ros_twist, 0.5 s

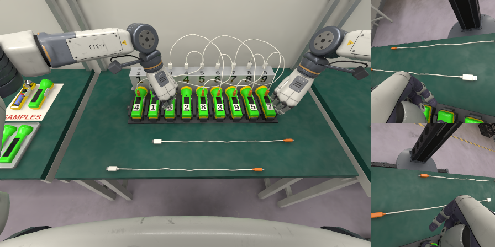R 509 -344 150, 26 -12 -96, -72 64 -27, 10, tips 15 29 124, 15 65 125, 7 43 74, -10 40 66, -22 39 59. L 534 92 152, 28 16 -95, 70 65 32, 14, tips 15 -27 124, 16 -67 125, 6 -44 74, -10 -40 66, -21 -39 60. Base. Head 0 55. Camera 122 0 605, 57 0 -82, 0 -100 0

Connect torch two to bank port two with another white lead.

right_twist: {linear: {x: -0.033, y: -0.053, z: -0.041}, angular: {x: -0.43, y: 0.37, z: 0.42}}
right_gripper: {position: 0.010}
right_thumb: {thumb_x: 0.000, thumb_y: 0.000, thumb_z: 0.000}
right_index: {index_x: 0.000, index_y: 0.000, index_z: 0.000}
right_middle: {middle_x: 0.000, middle_y: 0.000, middle_z: 0.000}
right_ring: {ring_x: 0.000, ring_y: 0.000, ring_z: 0.000}
right_little: {little_x: 0.000, little_y: 0.000, little_z: 0.000}
left_twist: {linear: {x: -0.058, y: 0.006, z: -0.044}, angular: {x: 0.42, y: 0.40, z: -0.43}}
left_gripper: {position: 0.014}
left_thumb: {thumb_x: 0.000, thumb_y: 0.000, thumb_z: 0.000}
left_index: {index_x: 0.000, index_y: 0.000, index_z: 0.000}
left_middle: {middle_x: 0.000, middle_y: 0.000, middle_z: 0.000}
left_ring: {ring_x: 0.000, ring_y: 0.000, ring_z: 0.000}
left_little: {little_x: 0.000, little_y: 0.000, little_z: 0.000}
cmd_vel: {linear: {x: 0.000, y: 0.000}, angular: {z: 0.000}}
head: {pan: 0.00, tilt: 0.00}
